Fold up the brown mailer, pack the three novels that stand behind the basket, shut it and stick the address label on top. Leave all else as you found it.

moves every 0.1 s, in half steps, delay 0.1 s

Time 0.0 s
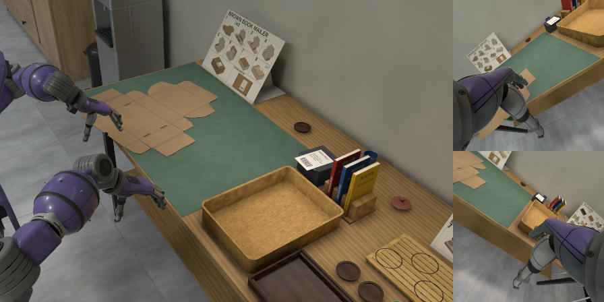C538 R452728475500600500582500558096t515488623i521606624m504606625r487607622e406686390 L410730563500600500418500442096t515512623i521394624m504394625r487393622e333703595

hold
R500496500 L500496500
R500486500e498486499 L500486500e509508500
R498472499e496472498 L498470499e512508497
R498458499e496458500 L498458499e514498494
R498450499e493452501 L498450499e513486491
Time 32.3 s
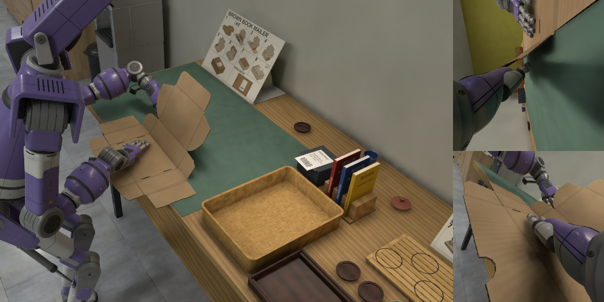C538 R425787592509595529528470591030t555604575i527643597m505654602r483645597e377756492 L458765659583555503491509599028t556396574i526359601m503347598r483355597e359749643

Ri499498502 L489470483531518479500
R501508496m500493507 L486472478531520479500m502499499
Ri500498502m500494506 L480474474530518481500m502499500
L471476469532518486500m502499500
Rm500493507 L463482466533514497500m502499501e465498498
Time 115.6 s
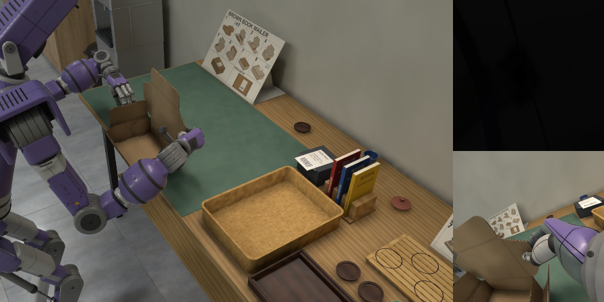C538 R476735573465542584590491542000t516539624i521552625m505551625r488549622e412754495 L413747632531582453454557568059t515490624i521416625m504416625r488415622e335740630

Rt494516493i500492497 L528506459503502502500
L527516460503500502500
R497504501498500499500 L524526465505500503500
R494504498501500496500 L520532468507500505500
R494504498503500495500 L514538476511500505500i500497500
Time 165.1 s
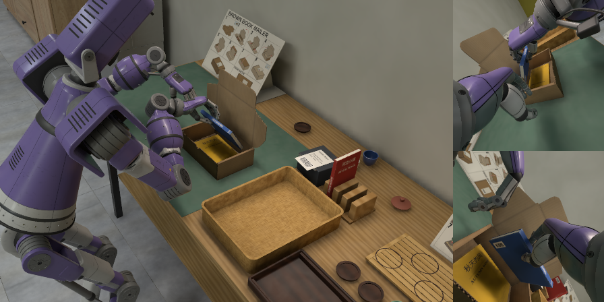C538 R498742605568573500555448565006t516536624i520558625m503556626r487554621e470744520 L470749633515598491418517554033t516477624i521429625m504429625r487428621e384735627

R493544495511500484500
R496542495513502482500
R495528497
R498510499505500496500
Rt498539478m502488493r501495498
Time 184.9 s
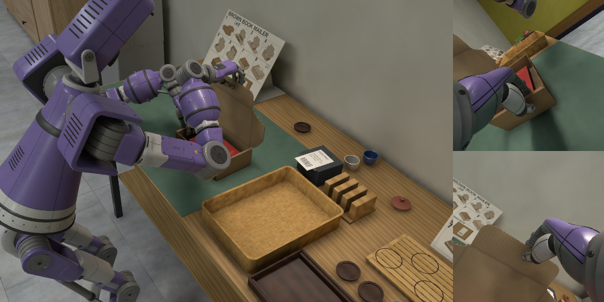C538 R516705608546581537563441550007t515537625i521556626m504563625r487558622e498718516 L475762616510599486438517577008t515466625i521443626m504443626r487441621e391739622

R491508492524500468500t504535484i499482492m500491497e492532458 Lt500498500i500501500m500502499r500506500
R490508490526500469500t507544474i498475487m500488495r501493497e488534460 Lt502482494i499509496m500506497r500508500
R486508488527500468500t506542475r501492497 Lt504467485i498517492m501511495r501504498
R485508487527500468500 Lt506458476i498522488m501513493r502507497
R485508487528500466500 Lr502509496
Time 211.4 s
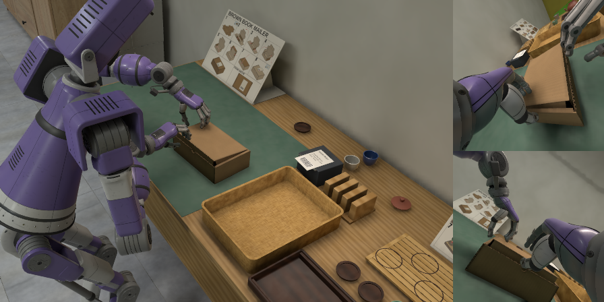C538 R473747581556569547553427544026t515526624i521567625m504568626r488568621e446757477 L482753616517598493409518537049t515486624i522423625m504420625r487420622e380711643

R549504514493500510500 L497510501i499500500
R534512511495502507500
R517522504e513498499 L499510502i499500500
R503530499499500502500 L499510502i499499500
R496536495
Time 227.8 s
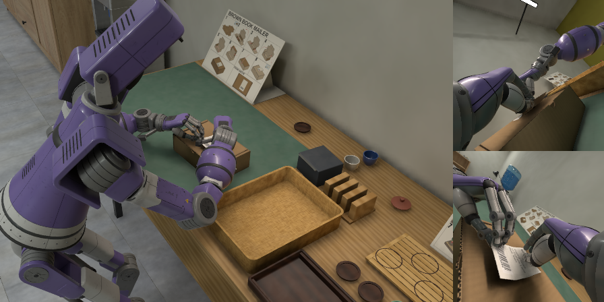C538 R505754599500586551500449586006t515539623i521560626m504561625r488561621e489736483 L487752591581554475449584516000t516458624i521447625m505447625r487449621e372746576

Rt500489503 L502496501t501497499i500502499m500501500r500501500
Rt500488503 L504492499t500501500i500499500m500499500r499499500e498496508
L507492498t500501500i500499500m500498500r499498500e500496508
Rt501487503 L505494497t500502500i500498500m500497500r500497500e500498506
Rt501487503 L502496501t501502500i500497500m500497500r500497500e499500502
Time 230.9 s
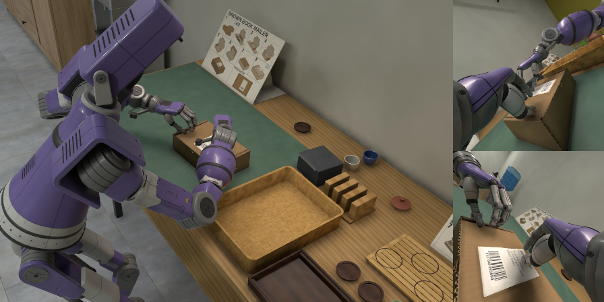C538 R505753599501586551500449586011t515534625i521560626m504561625r488561621e489736483 L475753605559579482425562523021t515470624i521434625m504433626r488433621e361725597

R474508455
R485510458 Lt499507501
R489512459t501486501 Lt499507501
R485510458t501487501 Lt499508501
R476510462t500489501
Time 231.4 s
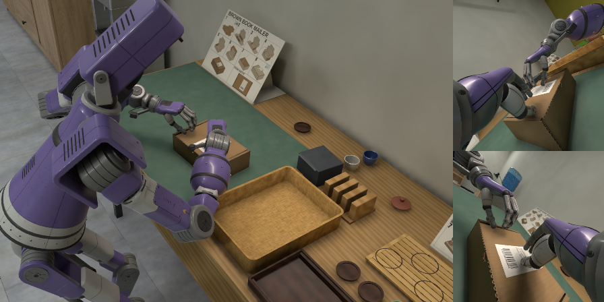C538 R499752590501586551500449586017t515528625i521560626m504561625r488561621e488741474 L476753605559579482425562523022t515470624i521434625m504433626r488433621e361725597

R468510474t500490501
R463510499t501492501 Lt499508502
R460510521t502493501 Lt499509502
R463510539t503495501
R471510548t504497501
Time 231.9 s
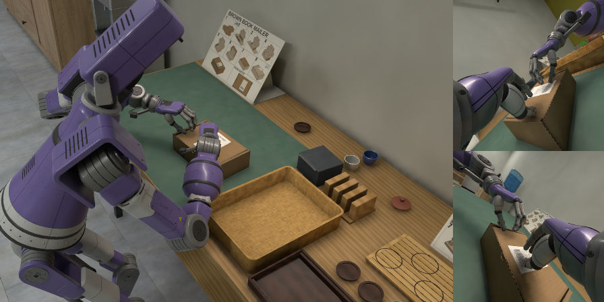C538 R492752586501586551500449586019t512526625i521560626m504561625r488561621e484744471 L476753605559579482425562523022t515471624i521434625m504433626r488433621e361725597

R496510549t504498501 Lt499509501
R522510544t504499501 Lt499510501
R545510545t502500500
R558508549t499500500
R559506547t497499500e537454538 Lt499511502
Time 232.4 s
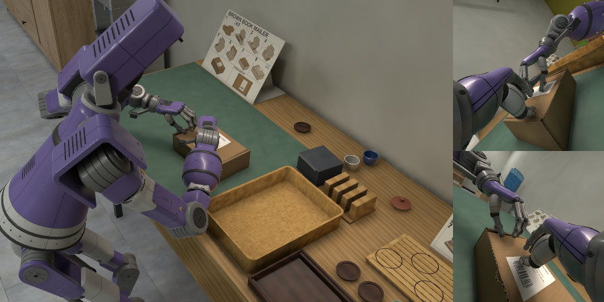C538 R493753597500587550500450587015t519530625i521560626m504561625r488561621e484741481 L476753605559579482425562523022t515471624i521434625m504433626r488433621e361725597

R554506537t496498500e540452527
R547506510t495498500e532466505
R544506486t494497501e523482486
R541504460t494496501 Lt498512501
R539504447
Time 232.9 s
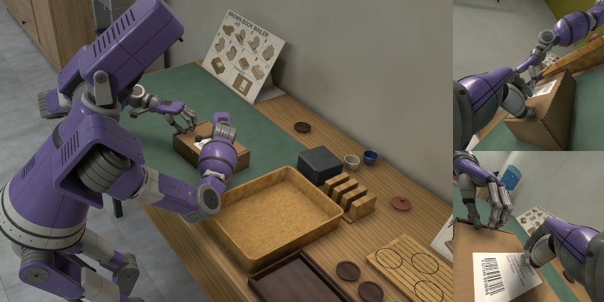C538 R505753603500586550500450586010t517535624i521560626m504561625r488561621e493732486 L476752605559579482425562523023t515471624i521434625m504433626r488433621e361725597

R525504459t496495501
R511504483t497495501 Lt498512501
Rt498494501
Lt499512502
R502502499t499491502i500503500m500502500r500503500 L499504502t498517501i500496500m500497499r500496500
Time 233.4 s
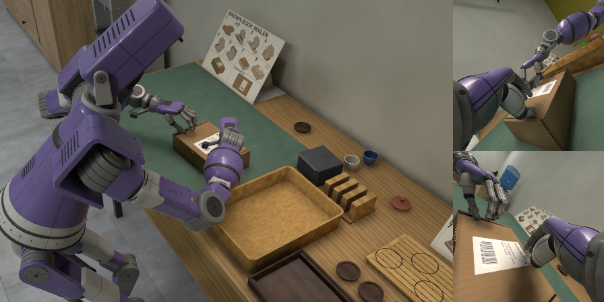C538 R510753595500586551500449586010t513535624i521560626m504561625r488561621e495732479 L476753605559579482425562523023t515472624i521434625m504433626r488433621e361725597

R501486498t500484501i500509500m500508500r500509500 L499488502t499523501i500492501m500492500r500492500
R501466498t500477501i500514500m500513500r500514500 L498470501t498524500e493476515
R501446496t501480500m500511500 L496454501t499520499i500495500
R502438488t501495500 L491444502t500506499
R504436472t501504500 L480440504t501491500
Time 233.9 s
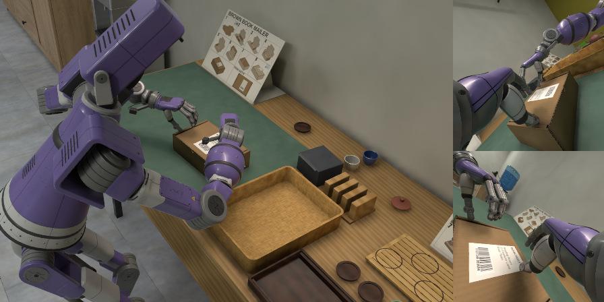C538 R510747595500587550500450587043t514515625i521572626m504572625r488573621e496730479 L475747605559579482424561523053t514494624i521426626m504426625r488426621e360722599

R507438456 L464442508t501486501
R509442436 L446444513t501488500
R510448417 L432448517
R514458404 L419454520e461490451
R516468398 L410464523t500499500e464492447
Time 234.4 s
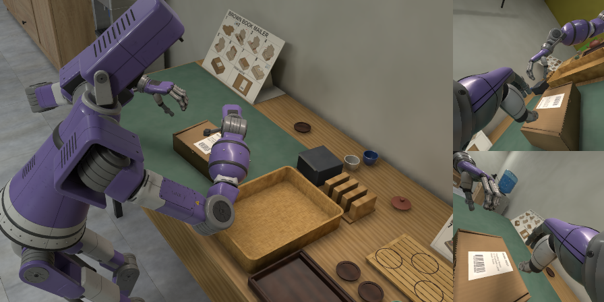C538 R512731582501586550501450586041t515518625i521574626m504574625r488575621e501727468 L465732608559579482425561523041t515482624i521426625m504426626r488425621e353717594

R515480394 L403474525e467494444
R514486398 L405482524
R509494434 L439490515
R504500474
hold
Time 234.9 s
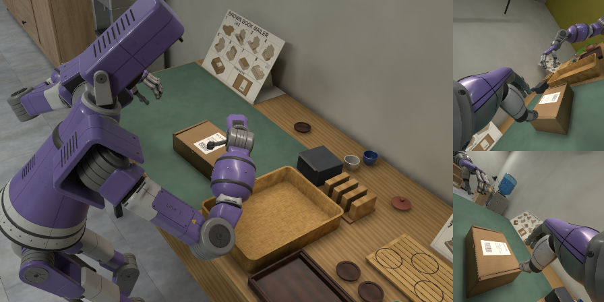C538 R516726557501586551500449586041t515518625i521574626m504574625r488575621e501724446 L443725613559579482425562523040t515481624i521426625m504426626r488425621e345716581

hold
hold
hold
hold
hold
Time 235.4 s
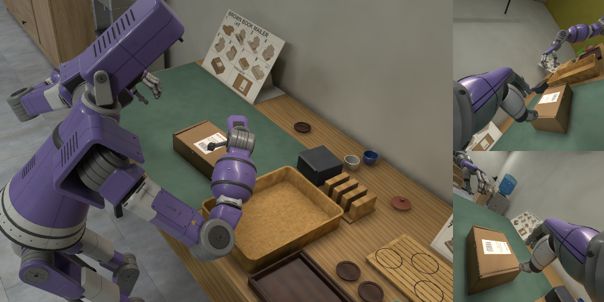C538 R516726557500586550500450586041t515518625i521574626m504574625r488575621e501724446 L443726614559579482425562523040t515481624i521426625m504426626r488425621e345716581

hold
hold
hold
hold
hold
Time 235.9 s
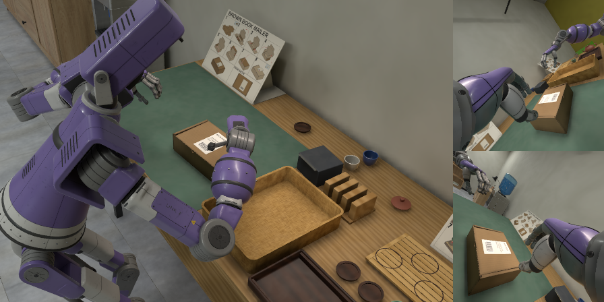C538 R516726557500586550500450586041t515518625i521574626m504574625r488575621e501724446 L443726614559579482425562523040t515481624i521426625m504426626r488425621e345716581

hold
hold
hold
hold
hold
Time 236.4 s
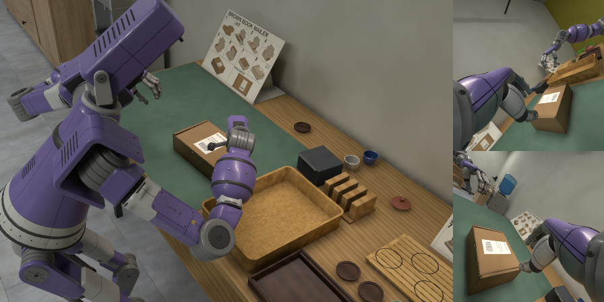C538 R516726557500586550500450586041t515518625i521574626m504574625r488575621e501724446 L443726614559579482425562523040t515481624i521426625m504426626r488425621e345716581

done
